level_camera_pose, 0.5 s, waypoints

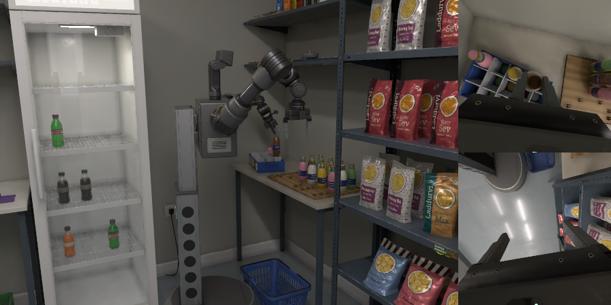R 311 296 1873, -1 100 0, 91 1 42, 110. L 328 443 2857, 47 87 18, 36 0 -93, 29. Base. Camera 1499, 0 20 98, 100 2 0
R578574718499600500591501542110 L582611964547587518536500407029 B500500500

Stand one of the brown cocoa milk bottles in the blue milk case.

L582622964547587518536500407019
